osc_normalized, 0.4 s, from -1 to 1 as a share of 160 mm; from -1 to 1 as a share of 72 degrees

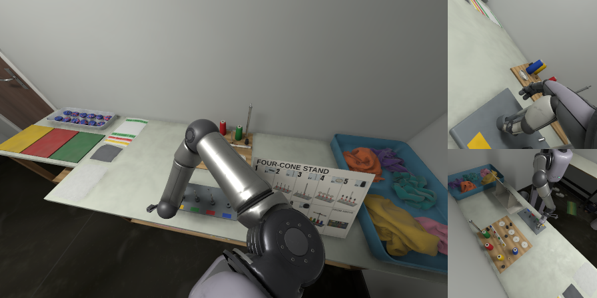R 476 -143 52, 17 -16 -97, 68 -70 23, 58, tips 13 4 105, 20 74 105, 5 74 105, -8 34 55. Base. Head -45 49. Camera 106 -57 716, 46 -47 -75, -71 -70 0

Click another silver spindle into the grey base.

[-0.005, 0.000, -0.121, 0.000, 0.000, 0.000, -0.43, 0.000, 0.000, 0.000, 0.000, 0.000, 0.000, 0.000, 0.000, 0.000, 0.000, 0.000, 0.000, 0.000, 0.000, 0.000, 0.000, 0.000]
